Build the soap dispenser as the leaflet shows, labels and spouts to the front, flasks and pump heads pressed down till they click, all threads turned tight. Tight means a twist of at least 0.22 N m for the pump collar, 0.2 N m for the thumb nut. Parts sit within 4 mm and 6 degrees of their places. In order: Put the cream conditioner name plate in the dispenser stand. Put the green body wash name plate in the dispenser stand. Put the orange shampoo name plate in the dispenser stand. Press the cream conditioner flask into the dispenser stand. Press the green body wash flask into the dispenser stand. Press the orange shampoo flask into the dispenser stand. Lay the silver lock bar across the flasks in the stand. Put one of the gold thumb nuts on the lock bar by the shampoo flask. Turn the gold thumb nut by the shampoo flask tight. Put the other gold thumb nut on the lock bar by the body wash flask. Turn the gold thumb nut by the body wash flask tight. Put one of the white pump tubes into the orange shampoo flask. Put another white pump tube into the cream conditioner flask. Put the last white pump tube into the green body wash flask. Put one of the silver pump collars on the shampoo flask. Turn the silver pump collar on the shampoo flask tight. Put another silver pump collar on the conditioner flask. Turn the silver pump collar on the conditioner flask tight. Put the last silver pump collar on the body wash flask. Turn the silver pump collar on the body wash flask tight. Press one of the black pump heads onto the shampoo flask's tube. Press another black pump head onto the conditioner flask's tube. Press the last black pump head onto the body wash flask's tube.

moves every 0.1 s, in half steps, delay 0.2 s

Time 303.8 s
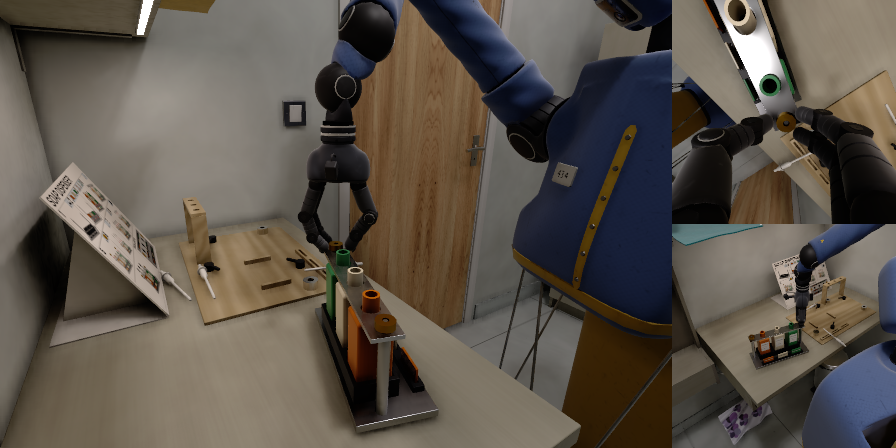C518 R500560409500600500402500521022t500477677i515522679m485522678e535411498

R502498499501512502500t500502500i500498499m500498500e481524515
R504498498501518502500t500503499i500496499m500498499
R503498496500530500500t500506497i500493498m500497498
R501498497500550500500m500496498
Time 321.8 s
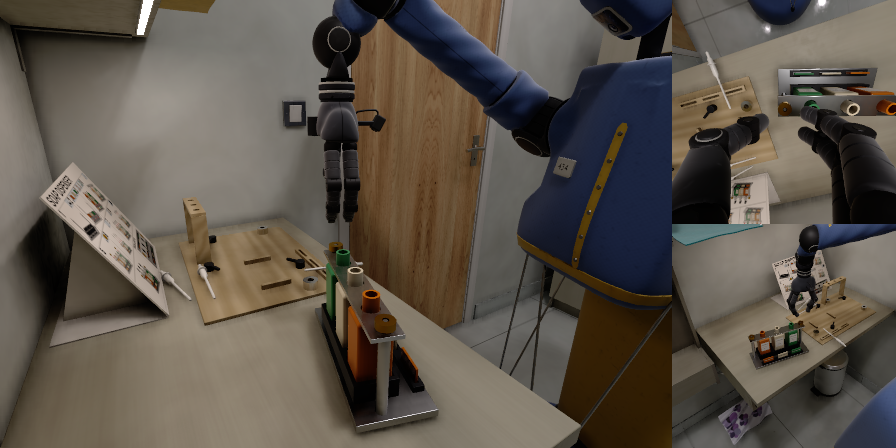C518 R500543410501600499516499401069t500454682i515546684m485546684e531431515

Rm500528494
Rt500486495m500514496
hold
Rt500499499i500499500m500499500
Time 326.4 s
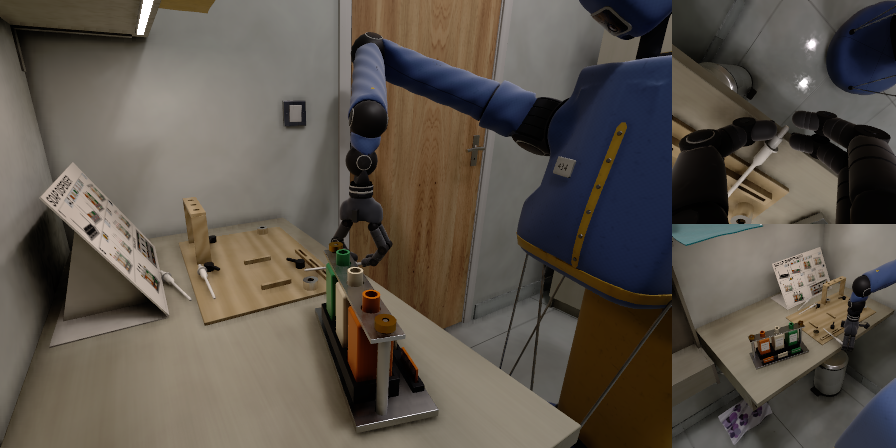C518 R515600468501600498592498461013t500481659i515517660m485516661e526461565

R504504500i500495500m500494500
Rt500503501i500495500
Rt500500501i500495500m500499500
Rt500500499i500499499m500498498
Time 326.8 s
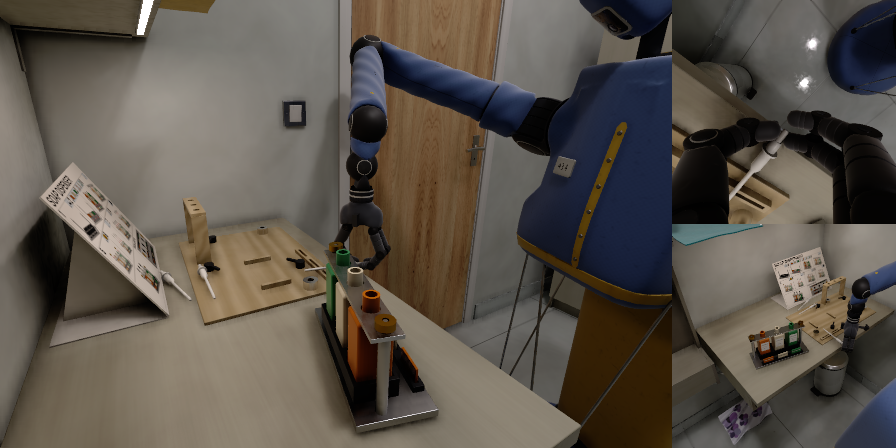C518 R515601469501600498592498461003t500485658i515511660m485509661e526462565

Rt500503498i500498498m500496497
Rt500505497i500497497m500494496
hold
Rm500494498
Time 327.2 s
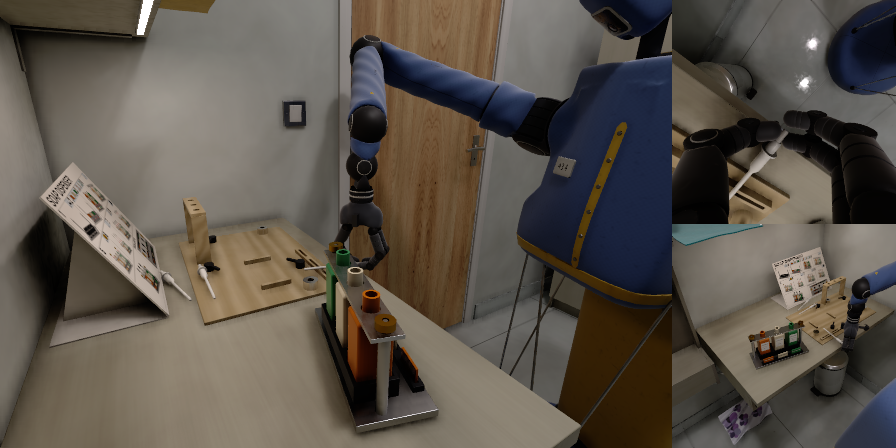C518 R515601469501600498592498461000t500486657i515508659m485508660e526462565

Rt500502500i500500501m500495498
Rt500501501m500496499
Ri500501501m500496498
R502496499
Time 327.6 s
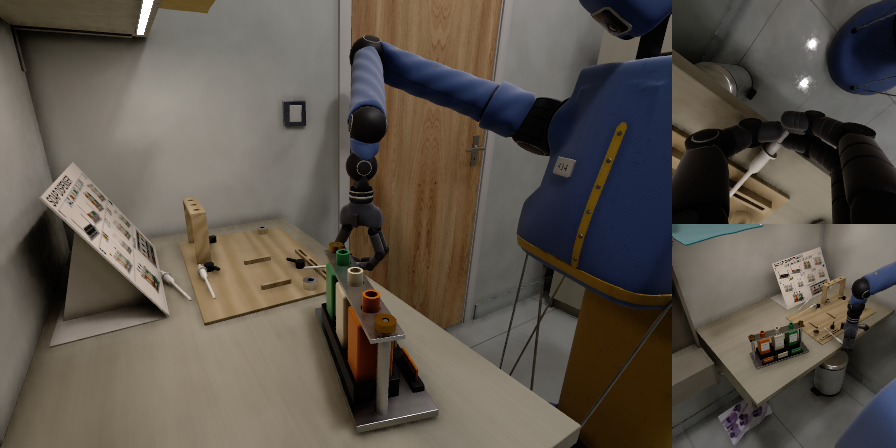C518 R515601469501600498592498461000t500487657i515506658m485508660e526462565

R503482496e506488503
R503462494t500501500i500501501e513476502
R508442480498504496500m500497498e514472501
R510428463497508495500t500500499e513470495
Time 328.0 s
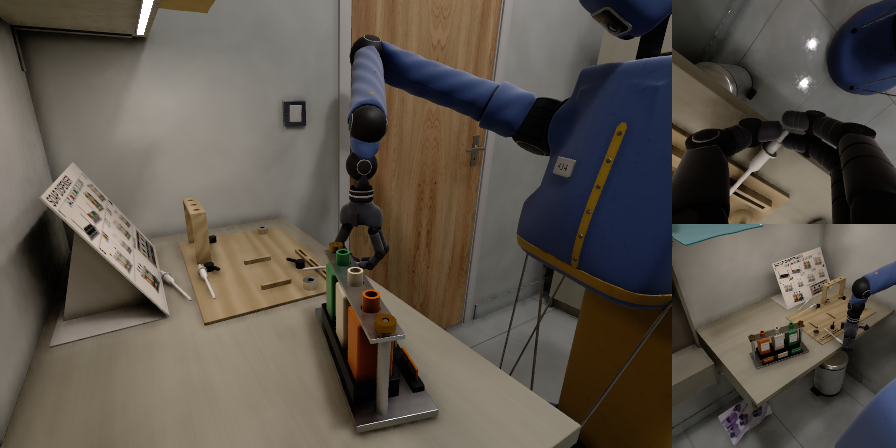C518 R515599468501600498592498461000t500487658i515507659m485508661e527459565

R514418441495512491500i500501500e508468480
R517416421495514487500t500501499m500496498e501470468
R518420406494518485500t500503499i500499499e494478460
R520424401493520483500m500495498e492486459
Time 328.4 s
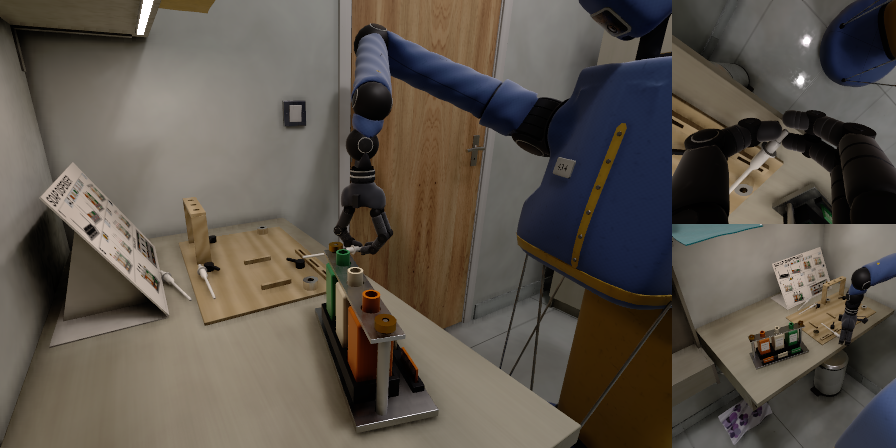C518 R518583459506600495589493455000t500486658i515508659m485508661e529451560

R520428398492522481500e487492459
R521432400491524480500t500503499e486498457
R520436398493524479500i500499500e483504455
R521436396493524479500e480510454
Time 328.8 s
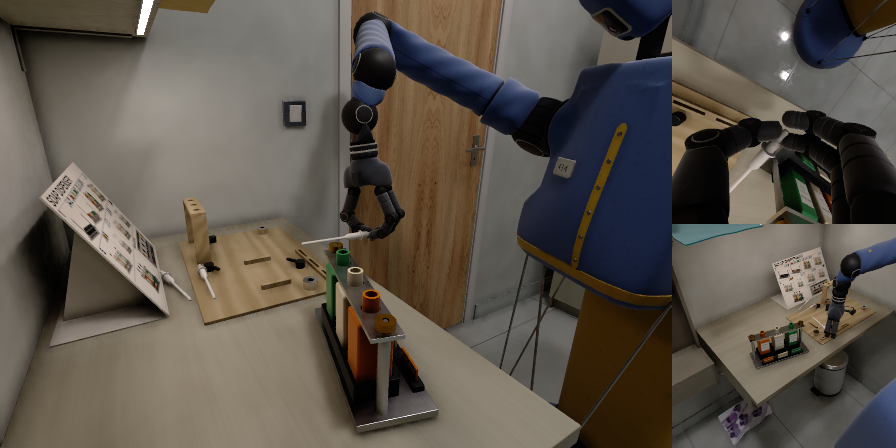C518 R522567437516598488579480442000t500486658i515507659m485508661e527448550

R523440395493524479500e479516452
R523442395495524478500e476522451
R522442393496524475500e474526448
R522444393496524475500e474530448
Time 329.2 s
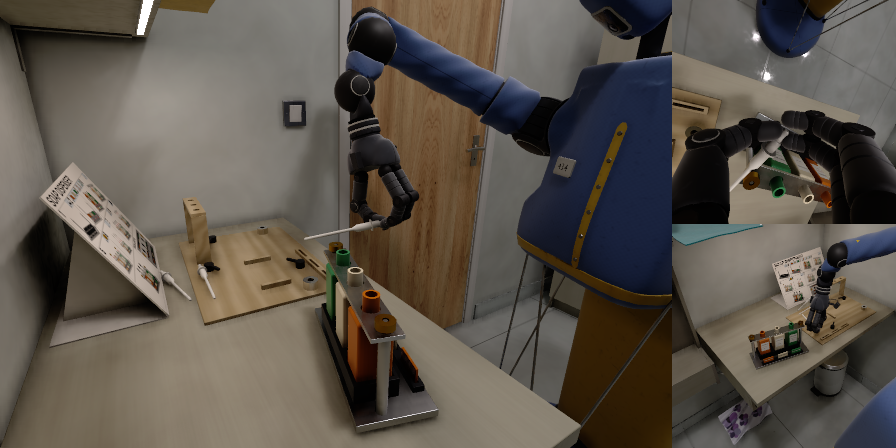C518 R526554415529594481563466430000t500487658i515506659m485508661e523449538

R524448392496524475500e474536443
R526450391498524474500e473542442
R526452391499524473500e473544437
R527454390500524470500e473550433
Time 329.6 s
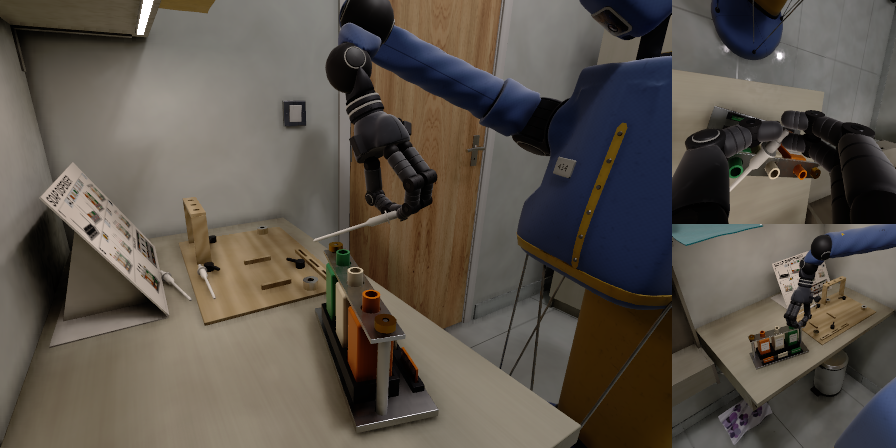C518 R531542392541587473542456421000t500487658i515506659m485508661e518455524

R529458389500522470500e474554430
R528462387500522470500e477558424
R530468386503520471500
R529476389503518471500
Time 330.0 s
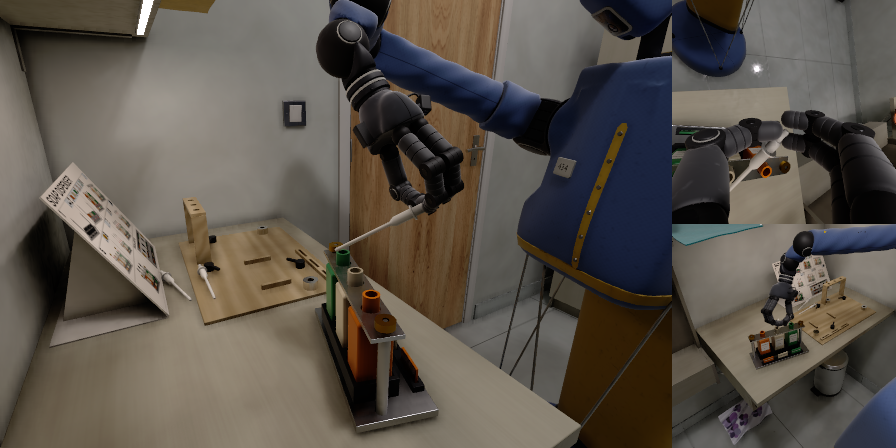C518 R537532368554577466518450415000t500487658i515506659m485508661e513464508

R523488408503516476500
R515498435501512481500
R505504468499506489500
R495510491
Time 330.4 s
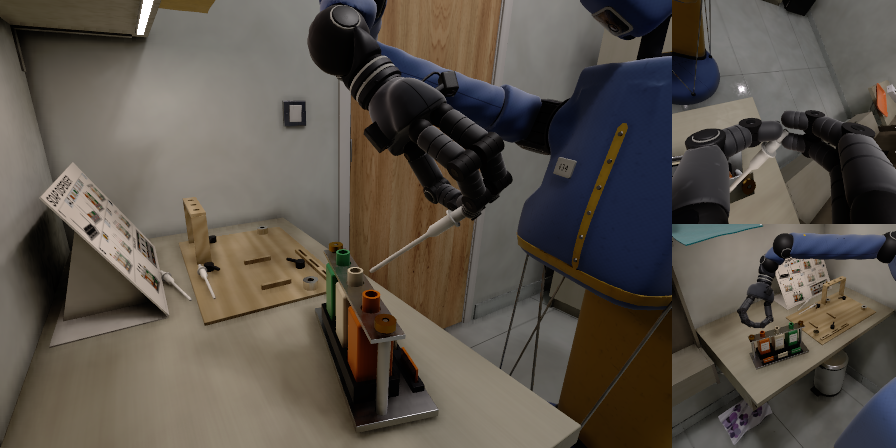C518 R542528346563567462498452412000t500487658i515506659m485508661e511475492

hold
Rt500501500i500501501m500496498
hold
hold
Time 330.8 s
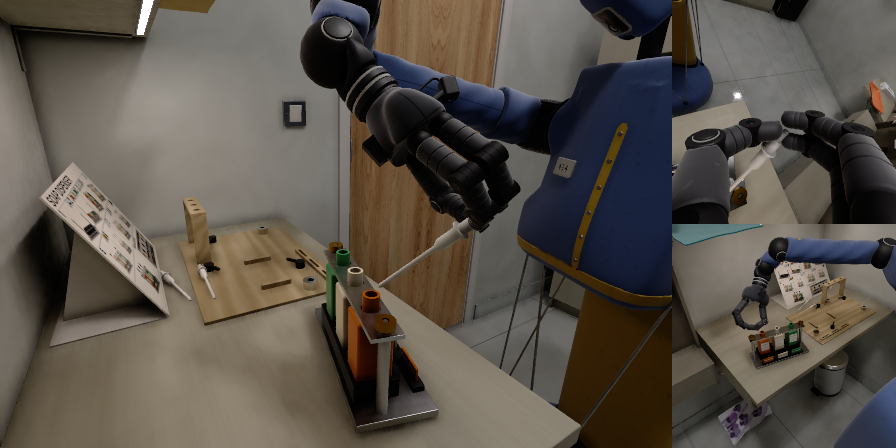C518 R541529344565565460495452413000t500487658i515506659m485508661e510477491

Ri500501500
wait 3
R504500498
hold
hold
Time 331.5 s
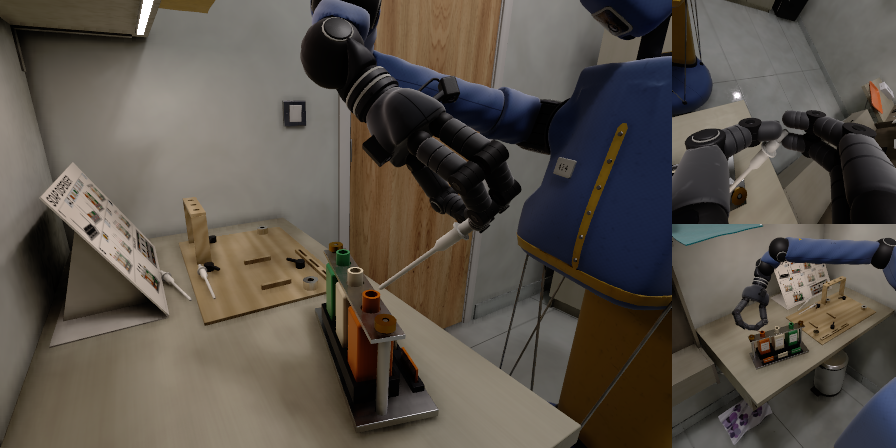C518 R541529344565565460495451413000t500486658i515507659m485508661e510478491

hold
R500500496500504500500
R495502491500510500500
R492502489503516501500
R489502488503518501500e496512509
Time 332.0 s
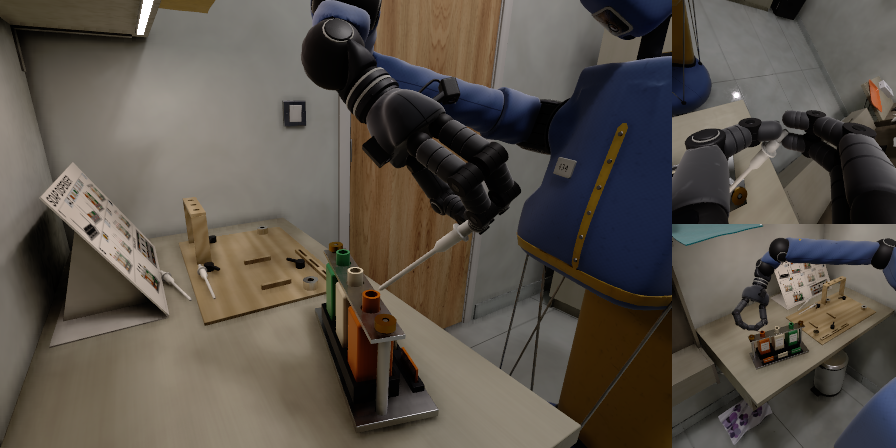C518 R540530343563565458492451413000t500486658i515507659m485508661e510479492

R491502487503518501500e496512509
R491502487503516501500e496512509
R494500489501514502500
R498500492500510500500
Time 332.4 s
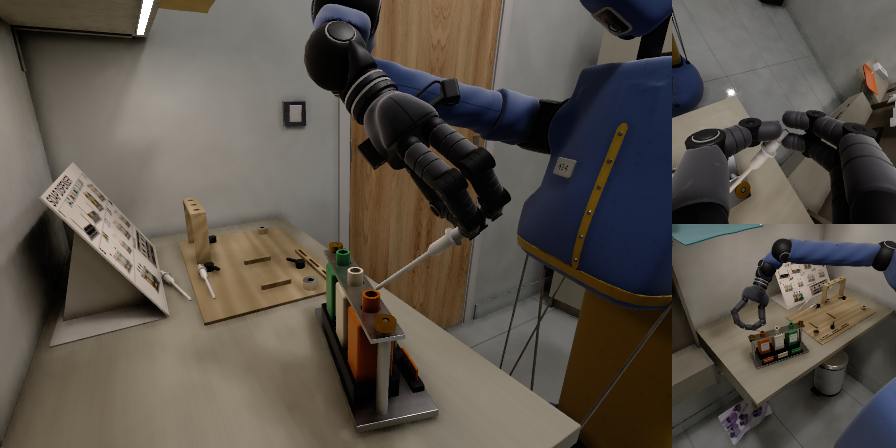C518 R537530340557566452481453414000t500486658i515507659m485508661e509481494

R500500496
hold
hold
R504498498
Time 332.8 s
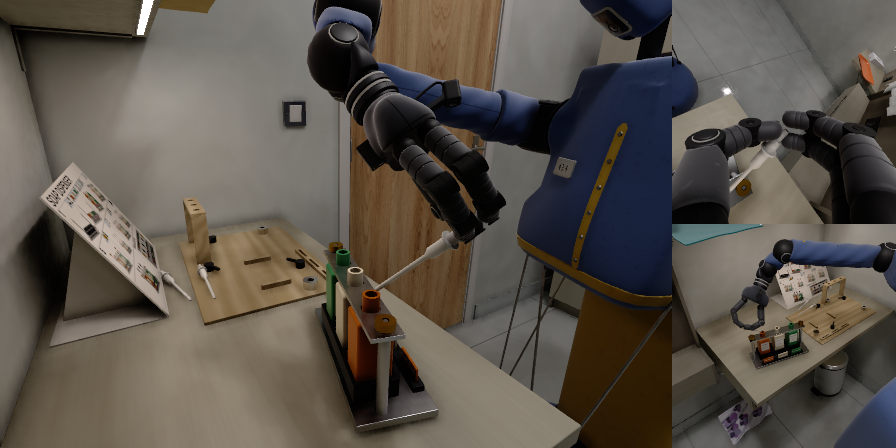C518 R536531339555566449477454414000t500486658i515507659m485508661e508483495

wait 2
R502504495501500502500
R502508490
R501510493
R498510501
